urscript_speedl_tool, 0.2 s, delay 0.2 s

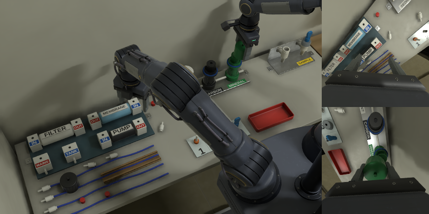R 304 1101 1088, 0 100 -1, -32 1 95, 58. L -98 1092 830, 0 100 0, 91 0 -42, 80. Base. Camera 1281, 0 80 60, 100 0 0

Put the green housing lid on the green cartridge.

speedl(in_tool([0.004, 0.024, -0.003, 0.00, 0.03, -0.27]), a=5) # right
rq_move(142) # right
speedl(in_tool([-0.225, -0.152, 0.067, 0.00, 0.01, -0.92]), a=5) # left
rq_move(69) # left
set_base([0.000, 0.000, 0.00])
